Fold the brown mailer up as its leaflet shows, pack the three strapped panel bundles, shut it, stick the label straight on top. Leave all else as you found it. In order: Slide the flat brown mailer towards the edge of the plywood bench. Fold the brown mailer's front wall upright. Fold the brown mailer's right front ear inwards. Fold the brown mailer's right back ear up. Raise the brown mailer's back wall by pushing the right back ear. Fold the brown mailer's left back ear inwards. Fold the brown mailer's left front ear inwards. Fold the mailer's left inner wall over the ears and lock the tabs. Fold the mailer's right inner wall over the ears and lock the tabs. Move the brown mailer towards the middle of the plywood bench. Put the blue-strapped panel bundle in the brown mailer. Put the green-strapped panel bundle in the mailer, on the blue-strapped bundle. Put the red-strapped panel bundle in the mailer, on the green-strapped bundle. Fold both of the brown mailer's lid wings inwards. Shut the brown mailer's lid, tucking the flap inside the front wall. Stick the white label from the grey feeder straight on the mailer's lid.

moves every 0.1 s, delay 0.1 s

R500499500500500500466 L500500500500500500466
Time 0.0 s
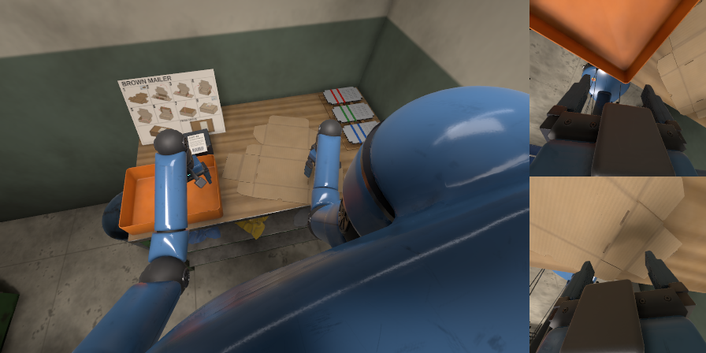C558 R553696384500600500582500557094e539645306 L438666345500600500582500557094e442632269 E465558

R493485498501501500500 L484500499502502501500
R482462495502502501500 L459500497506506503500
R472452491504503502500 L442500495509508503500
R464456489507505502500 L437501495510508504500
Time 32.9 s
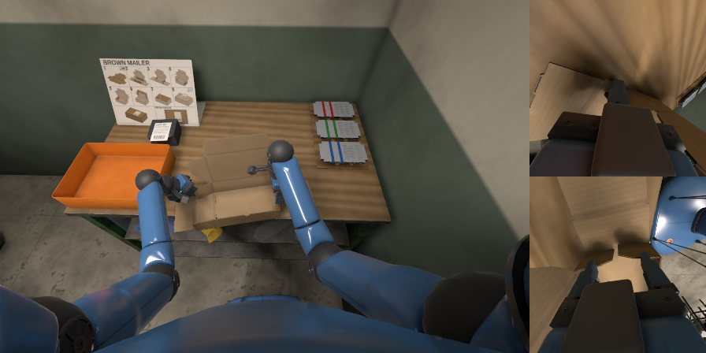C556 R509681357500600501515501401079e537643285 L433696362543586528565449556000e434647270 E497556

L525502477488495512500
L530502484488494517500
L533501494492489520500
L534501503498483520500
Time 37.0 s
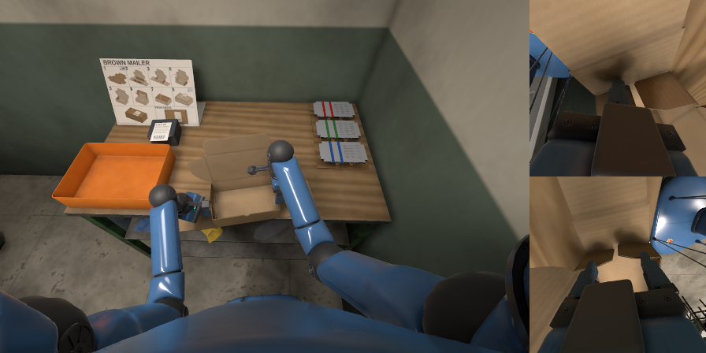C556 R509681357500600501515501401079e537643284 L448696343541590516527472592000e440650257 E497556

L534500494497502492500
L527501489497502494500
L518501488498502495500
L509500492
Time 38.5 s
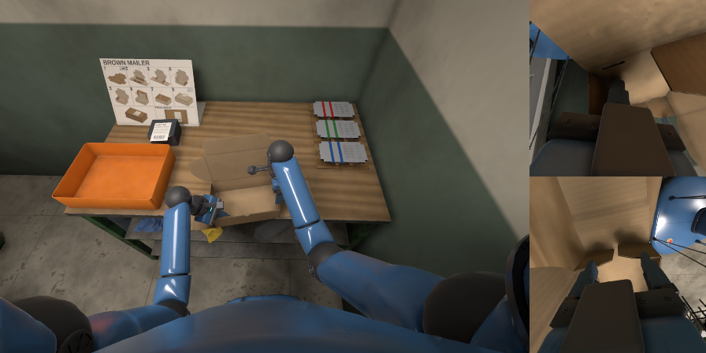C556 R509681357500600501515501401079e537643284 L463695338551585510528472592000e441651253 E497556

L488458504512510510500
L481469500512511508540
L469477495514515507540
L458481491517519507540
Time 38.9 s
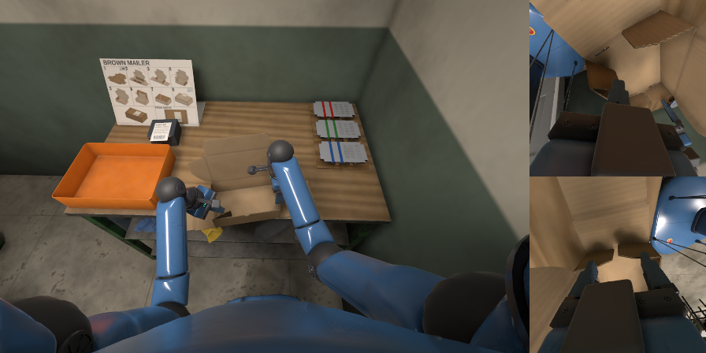C556 R509681357500600501515501401079e536643285 L455678339541589520547461579000e441651251 E497556

L451488490519519504540
L448497489520517501540
L446508489521515498540
L444517490521514497528
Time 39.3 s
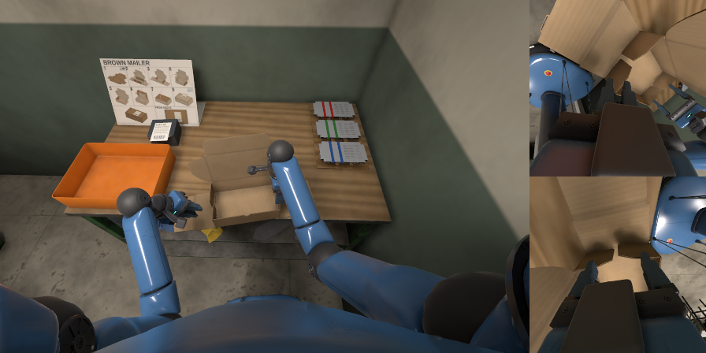C556 R509681357500600501515501401079e537643285 L434674333544583534567444549032e442651245 E497556

L446526492520513497500
L449534493517511497500
L454540495512507498500
L460543497507504499500
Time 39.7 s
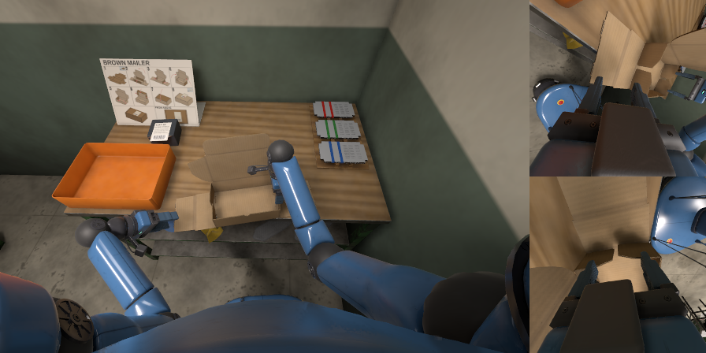C556 R509681357500600501515501401079e537643285 L411686329556568547569430518053e436651250 E497556

L472540500504502500500
L484535504503501500500
L497530509
L508525513
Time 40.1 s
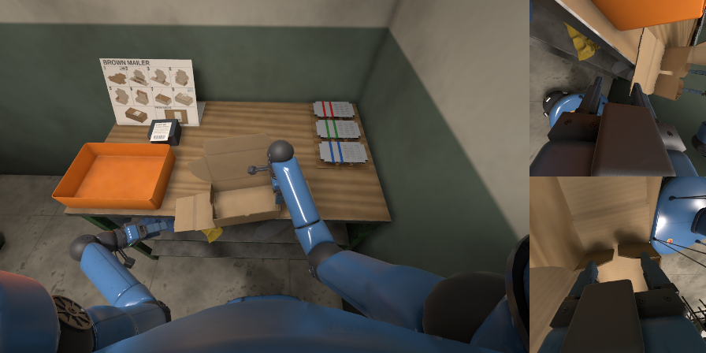C556 R509681357500600501515501401079e537643284 L401702330559564550569428511053e429650254 E497556

L515521516500500500500
L516518515
L510511509
L503504503500499501500
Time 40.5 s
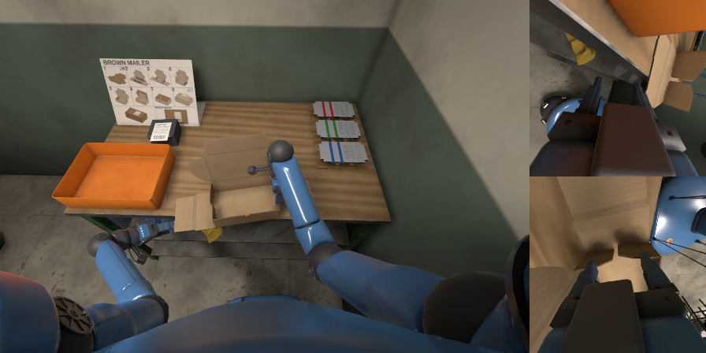C556 R509681357500600501515501401079e537643284 L407711335559563549568428510053e429649256 E497556

hold
L500500501
L500498502
L501489501
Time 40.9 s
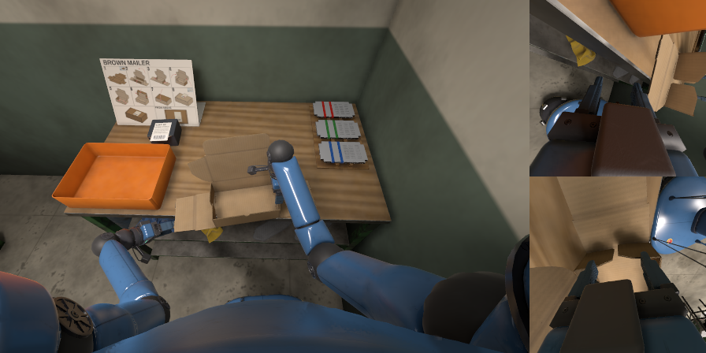C556 R509681357500600501515501401079e537643285 L407711335558564550569428511053e430650256 E497556

L502478501
L503469502499501500500
L506465503
L511464503499501501500
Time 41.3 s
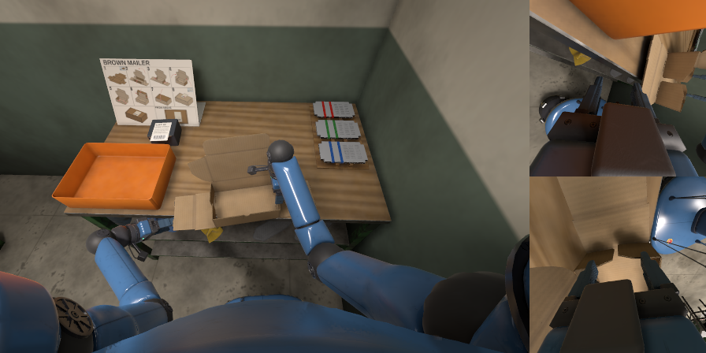C556 R509681357500600501515501401079e537643285 L408700336559564549569429511053e432650254 E497556

L515465504499501501500
L519466505499501501500
L523467506498502502500
L525468506495503510500
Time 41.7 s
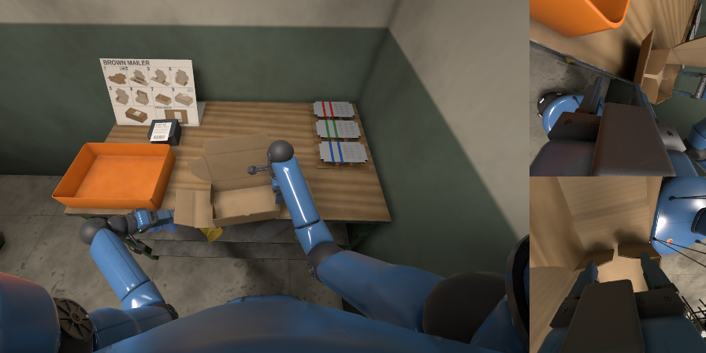C556 R509681357500600501515501401079e537643285 L415684337557567547571431511053e436651251 E497556

L526471506493503518500
L528474507492503522500
L531478507491503523500
L533482507491503523500
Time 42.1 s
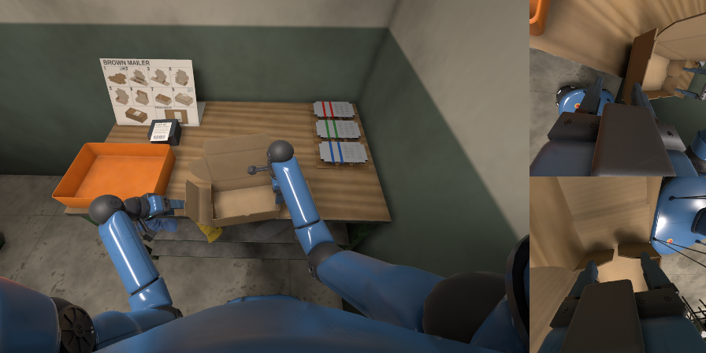C556 R509681357500600501515501401079e537643285 L427672339538585537588455514053e439651252 E497556

L533486508491502522500
L533493508493501519500
L531499507495501516500
L526506506495501512500
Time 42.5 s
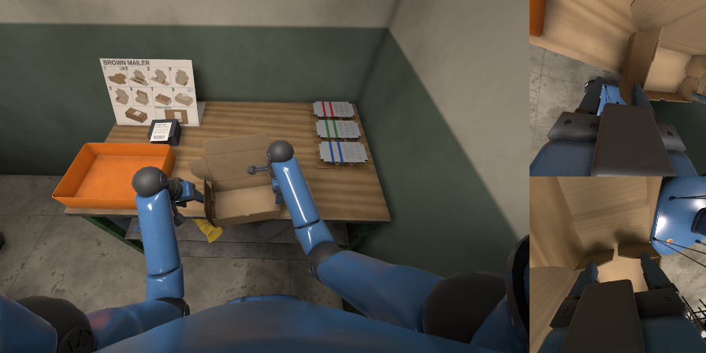C556 R509681357500600501515501401079e537643285 L441666341509596526598487515053e442650258 E497556

L522512505495500509500
L519517504495500505500
L516520504495500502500
L511522503
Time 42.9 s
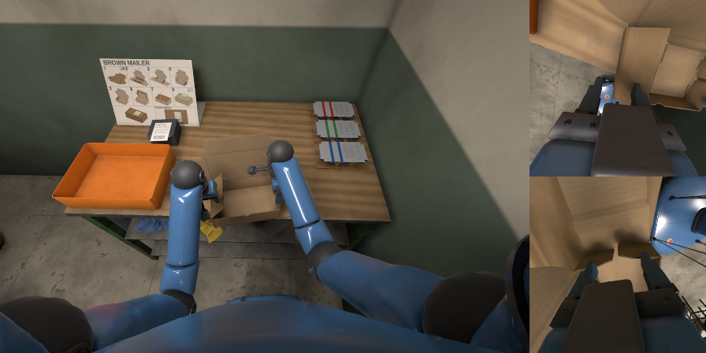C556 R509681357500600501515501401079e536643285 L450671342497598519599500515053e444650261 E497556

L507523503
L504523502
L502521502
L502520501
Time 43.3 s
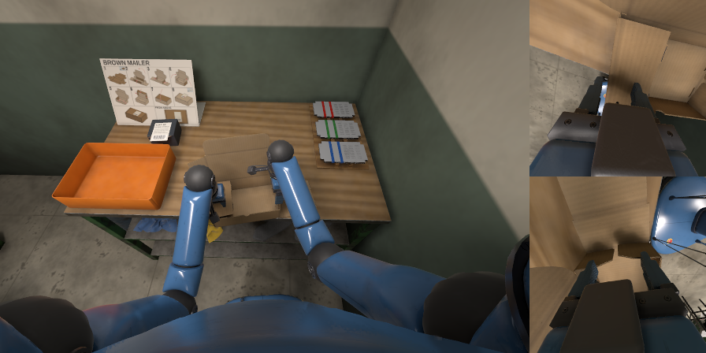C556 R509681357500600501515501401079e537643285 L453681343497598517599500516053e444650258 E497556

L502520501499500500492
L499519501
L497519501500501500477
L494518500498501500500
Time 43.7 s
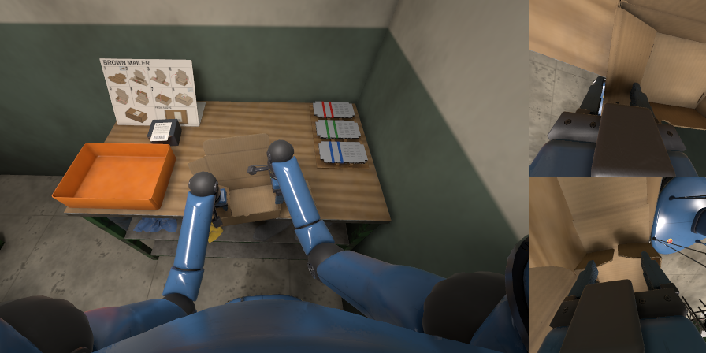C556 R509681357500600501515501401079e536643285 L453688343497599517599500516040e444650256 E497556

L496521500496500499500
L494518501494500499500
L492509501494500499470
L492506500496500500500
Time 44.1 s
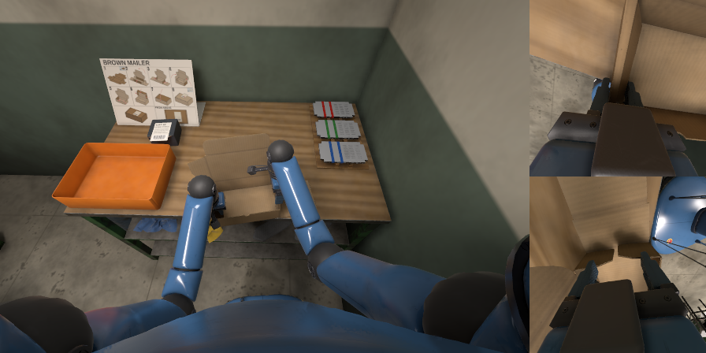C556 R508681357500600501515501401079e536643285 L451693342500599511599499515028e443650259 E497556

hold
L495505500
L497503501
L497502501
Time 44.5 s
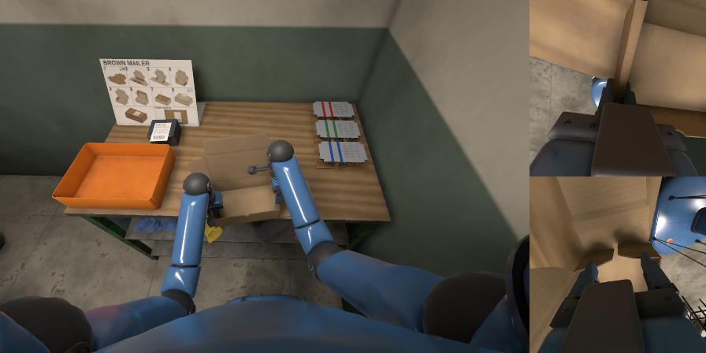C555 R509681357500600501515501401079e536643285 L450693343502599510599497515016e443650259 E497556

L497500501
hold
L497500501
hold
